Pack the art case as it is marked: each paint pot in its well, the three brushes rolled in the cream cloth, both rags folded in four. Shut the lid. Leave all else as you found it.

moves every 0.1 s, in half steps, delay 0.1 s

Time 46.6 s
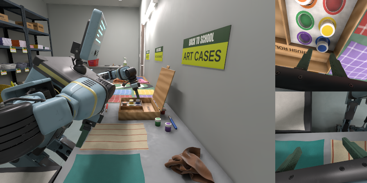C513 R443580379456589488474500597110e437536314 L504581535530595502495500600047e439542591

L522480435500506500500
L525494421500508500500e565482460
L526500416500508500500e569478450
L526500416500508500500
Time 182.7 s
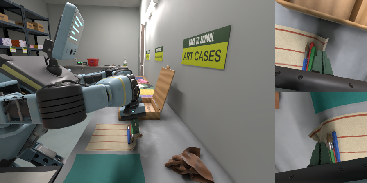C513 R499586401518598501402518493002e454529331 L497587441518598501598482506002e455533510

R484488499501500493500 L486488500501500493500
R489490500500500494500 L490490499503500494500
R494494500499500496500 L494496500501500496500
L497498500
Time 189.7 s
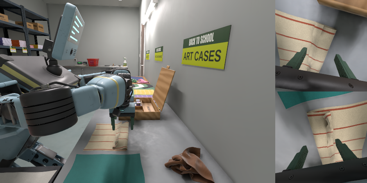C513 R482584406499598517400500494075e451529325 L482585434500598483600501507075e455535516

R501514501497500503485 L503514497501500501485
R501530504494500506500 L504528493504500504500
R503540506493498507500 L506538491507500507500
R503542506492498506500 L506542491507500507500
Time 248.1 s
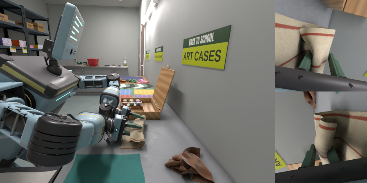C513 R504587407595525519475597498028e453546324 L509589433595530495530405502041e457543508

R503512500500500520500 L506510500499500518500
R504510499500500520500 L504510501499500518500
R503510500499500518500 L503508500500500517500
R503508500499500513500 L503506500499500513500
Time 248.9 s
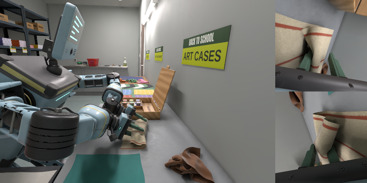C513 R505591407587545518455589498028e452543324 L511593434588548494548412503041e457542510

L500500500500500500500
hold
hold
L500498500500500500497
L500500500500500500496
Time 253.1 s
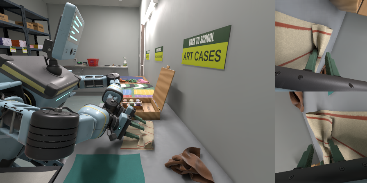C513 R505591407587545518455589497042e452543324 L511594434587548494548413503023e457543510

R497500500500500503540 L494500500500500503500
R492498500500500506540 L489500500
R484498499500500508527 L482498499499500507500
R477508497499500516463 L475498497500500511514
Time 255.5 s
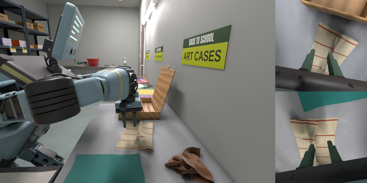C513 R491579402503599510400504493035e452525329 L490579437505599491600496507034e455534511

R499498499500500506500
L500498500
hold
hold
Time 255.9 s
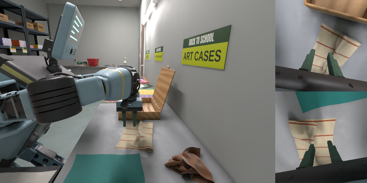C513 R491578402500600509400500493035e452524330 L489579437500600491600500507034e456534510

R496508501499502501495 L501508501500502500495
R490518502497506500500 L501518504500506500500
R484530504497512500500 L500530508501512499500
R480540506500516500500 L500538508503516500500e501514504
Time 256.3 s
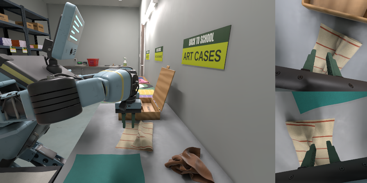C513 R489582402500600508400500498030e453525330 L489582438500600492600500502029e456536511

R476546507500516500500 L500546508503516500500e501516504
R477546506497516500500 L500546508501516499500
R483542506497514500500 L499542507500512500500
R489538506499508501500 L499538504500508500500
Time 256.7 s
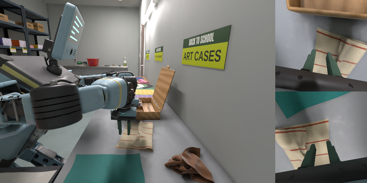C513 R484591404501600507400500509030e453528329 L489591439500600493600499491029e456539512

R496532501e504508504 L501532501
R499526499 L500526500
R500518500 L500518500
R500514500 L500512500
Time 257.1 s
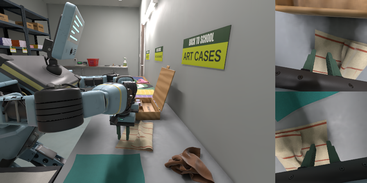C513 R483597404500600506401500511030e454530330 L489598440500600493599500489029e456543513

R500506500 L500506500
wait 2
R500500500
R500502500 L500502500
R500506500 L500506500
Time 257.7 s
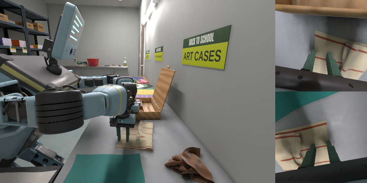C513 R483599404500600506401500511030e454531330 L489599440500600493599499489029e456544513

R500508500 L500508500
R500506500 L500506500
R500506500 L500506500
R501508501500500500495 L501508499501500501496
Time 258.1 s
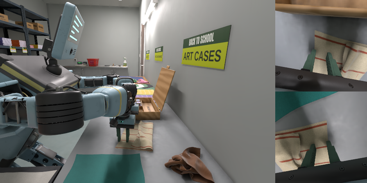C513 R483599404500600506401500511029e454532330 L489600440500600493599499489029e456545513

hold
R500506500 L500506500
hold
hold
hold
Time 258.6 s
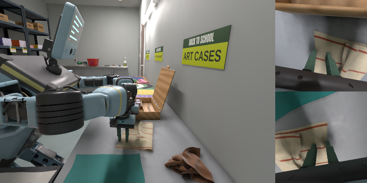C513 R483599404500600506401500511025e454532330 L489600440499600494599500489025e456545512

hold
L500508500
hold
hold
L500506500
hold
R501508499
L500508500
R501506499
hold
hold
L500506500
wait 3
L500508500
hold
R500508500
hold
R501506499
L500506500
hold
hold
L500508500
hold
R501508499
hold
L500506500
R501506499
L500508500
hold
hold
R501508499 L501506501
hold
L500508500
R501506499
hold
hold
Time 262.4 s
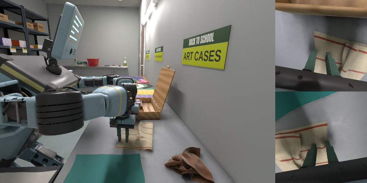C513 R483599404500600506401500511025e454532330 L489600440499600494599500489025e456545512

L500506500
R500508500
hold
R501506499
L500508500
hold
R501508499500502500495 L500508500500500500495
hold
L501506501
R500506500
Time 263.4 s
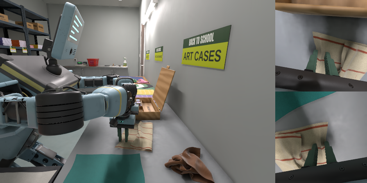C513 R483599404500600506401500512020e454532330 L489600440500600494599500489020e456545512

hold
L500508500
R501508499
hold
L503506500
hold
R501506499
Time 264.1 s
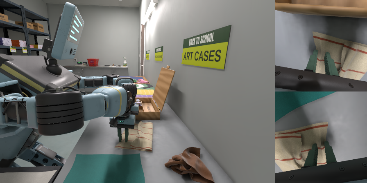C513 R483599404500600506401500512020e454532330 L489600440500600494599500489020e456545512

L500508500
hold
hold
R500508500 L500506500
hold
hold
R501506499
hold
L500508500
hold
R501508499
L500506500
hold
hold
L500508500
R501506499
hold
hold
R500508500 L500506500
hold
hold
R501506499
L500508500
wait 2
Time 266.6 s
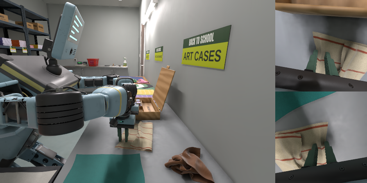C513 R483599404500600506401500512020e454532330 L489600440500600494599500489020e456545512

R501508499 L500506500
hold
hold
L500508500
R501506499
hold
hold
R500508500 L500506500
hold
hold
R501506499
L500508500
hold
hold
R501508499500500500495 L500506500499500501495
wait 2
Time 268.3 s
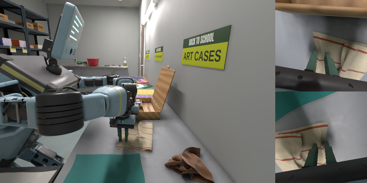C513 R483599404500600506401500512015e454532330 L489600440499600493599500489018e456545513

L503508500
R500506500
hold
R501508499 L501506501
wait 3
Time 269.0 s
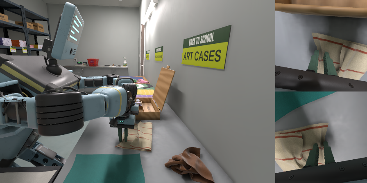C513 R483599404501600506401500512015e454532330 L489600440499600493599500489015e456545513

hold
R501506499
hold
hold
R500508500
hold
hold
L500508500
R501506499
L501506501
hold
R500508500
hold
hold
R501506499
hold
hold
R500508500
hold
hold
R501506499 L500508500
hold
L501506501
R500508500
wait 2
R501506499
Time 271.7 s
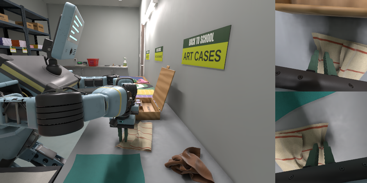C513 R483599404500600506401500512015e454532330 L489600440499600493599500489015e456545513

hold
hold
R500508500
hold
hold
R501506499 L500508500
hold
L501506501
R500508500
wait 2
R501506499
hold
R501508499500500500493 L500508500500500500493
R500508500500500500493 L500506500500500500493
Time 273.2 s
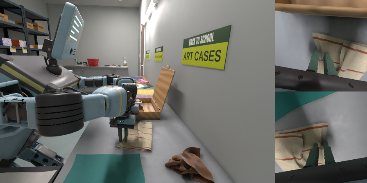C513 R483599404500600506401500512014e454533330 L489600440499600493599500489015e456545513

L501506501500500500493
R501506499500500500495 L503506500500500500495
hold
hold
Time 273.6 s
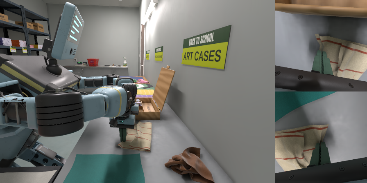C513 R483599404501600507401500512002e454533330 L489600440499600493599500489002e456545513

R500508500
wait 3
R500504500 L500504500
R499502499 L497502500
R493498499500498500500 L492498500500498500500
R487494499500496500500 L483496497
R480492497500494500500 L473494496500496500500
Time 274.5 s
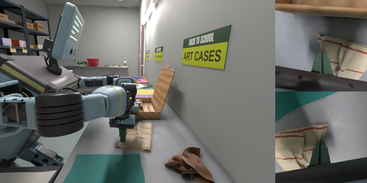C513 R482599404501600507401500511002e454532329 L488600440499600493599500489002e456545513

R473494496500494500500 L465492496500492500500
R467496493500492500500 L456494496500492500500
R465498493500490500500 L452498495500492500500
R462498493500490500500 L450500494500490500500
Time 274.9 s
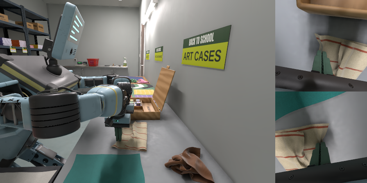C513 R477598403501600507400500506002e453532327 L481598439500600493600499494002e455545515

R463498492500492500500 L452500492499490501500
R465500493500490503500 L452500492500490503500e500494500
R465500493500490503500e491496489 L452500495501492501500
R467500493500492500500e490490487 L458500495500492500500
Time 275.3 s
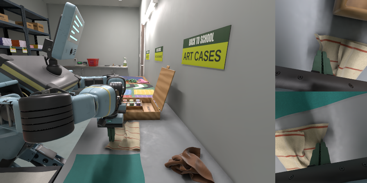C513 R469598401500600507400500499002e450532323 L470598437500600493600500501002e455544516

R472498495500494500500 L465498496500492500500
R480498497500494500500 L475498497
R487500499 L483500497500498500500
hold
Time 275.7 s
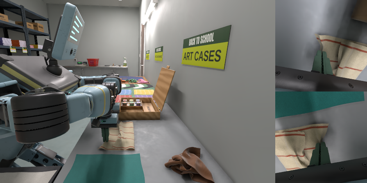C513 R463597400500600507400500494002e449531321 L462598436501600493600500506002e455544516

hold
L500500500
hold
hold
R503496500 L503496500
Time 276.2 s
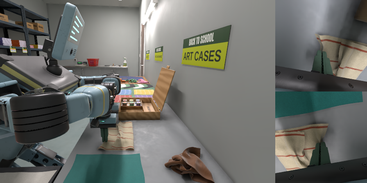C513 R462597400500600507400500493002e449531321 L461598436501600493600500507002e455544516

R506488500 L506488500
R511480500 L510478501
R516472501 L516472501
R518470501 L521470501
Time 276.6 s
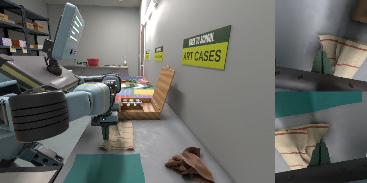C513 R464594400500600507400500493002e449530321 L463594436501600493600500507002e455543516

R524470501 L521470501
R527470501 L524472501
R528472503 L528472503
R528476503 L530474501500498503500
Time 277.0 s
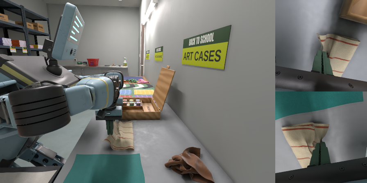C513 R469587401499600507400500493002e449528322 L468588436501600493600500507002e455540516

R531478502500500503500 L533478501
R533480501500500506500 L533480501500500503500
R534482502500500506500e507490515 L533482501499500504500e500488494
R534484502500500506500 L534484502500500506500
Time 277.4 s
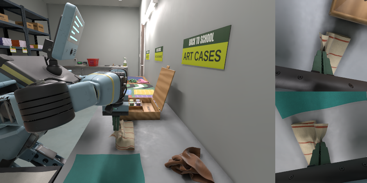C513 R476583401496600507400497493002e450526325 L475583437498600493600503507002e455538514

R535486501499500504500 L534486502499500507500
R535490501499500507500 L535490501500500508500
R535494504499500510500 L535492501499500510500
R534496502500500511500 L534494502499500510500
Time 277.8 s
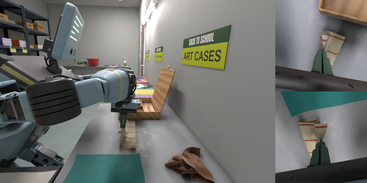C513 R484580402491599506401492493002e452525329 L483580437492599493599509507002e456536511

R533496501499500510500 L531496502499500510500
R524498501499500507500 L524498501499500507500
R516498501 L516500501501500504500
R507498501501500501500 L508500500
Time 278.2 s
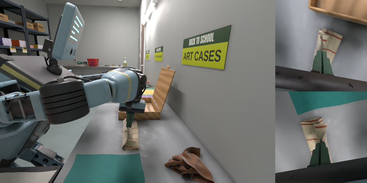C513 R490579402484599506401485493002e455527334 L489579438485599492599515507002e457537507

R501500499 L503498500500500500500
hold
L500500500
hold
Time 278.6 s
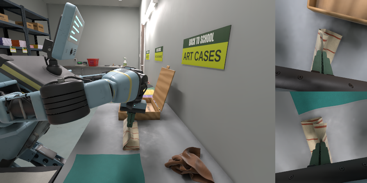C513 R490579402484599506401484493002e456527335 L489579438485599492599516507002e457537506

hold
R499496501 L497498500
R497492500499500499500 L497492500
R494486500499498496500 L494486500500500497500
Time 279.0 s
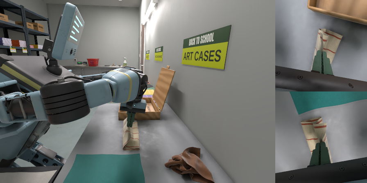C513 R490578402484599506401485493002e456527335 L489579438485599492599516507002e457537506

R494482500e491482494 L494482500500500494500
R497478500501500496500 L497480500500500494500
R499478501500500494500 L499480499500500494500
R501478501 L501478499501500496500e496480501
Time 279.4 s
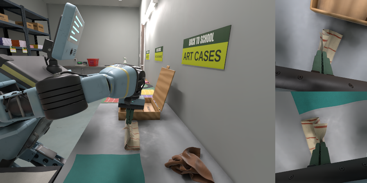C513 R489574402488599506401488493002e454524334 L488575438489599492599512507002e456535507

R503480500500500497500 L503480500501500496500
R503486500 L503486500
R503492500500500497500 L503490500
R501496501
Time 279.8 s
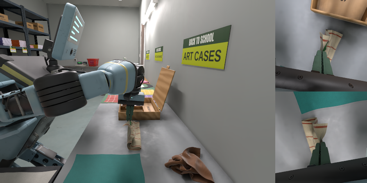C513 R490571402490599506401490493002e454522334 L489571438491599493599509507002e456532507

R500498500
hold
hold
hold
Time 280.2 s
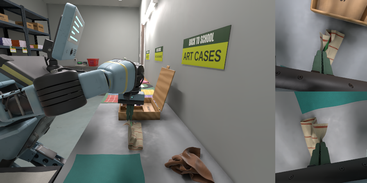C513 R490570402491599506401491493002e454522334 L489571438491599493599509507002e456531507

hold
R501498501 L500498500
R503496500 L501496501
R504494499 L504494501
R506492500501502501500 L506492500
R507490501 L507490499
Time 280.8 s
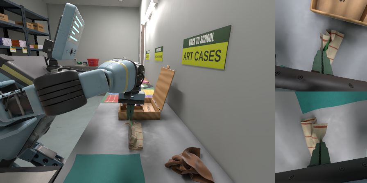C513 R491570402491599506401491493002e454522334 L489570438491599493599509507002e456531507

R508488500 L508488500
R507488499 L507488501499500501500
R506490500500500503500 L506490500
R506494500 L506494500
